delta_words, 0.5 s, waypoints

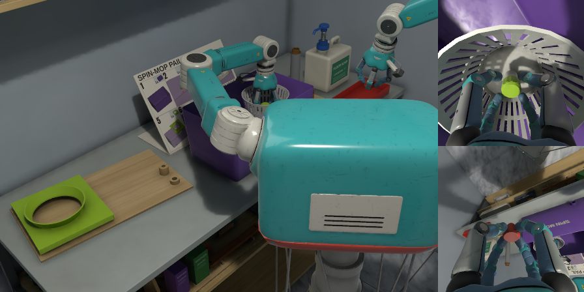R 409 652 1279, -9 96 27, -89 -20 41, 21, tips 0 -17 122, 18 0 123, 0 17 122, -17 0 122. L 117 827 1484, 0 100 1, -76 0 65, 43, tips 0 28 123, 28 0 123, 0 -28 123, -28 0 123. Base. Camera 961, -3 55 83, 100 5 0

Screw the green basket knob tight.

R right 0 close 15t502527481i460495466m509466474r529494480 L right 1 down 1 ccw 44 close 19t500489500i492500500m500511500r507500500 B500500500
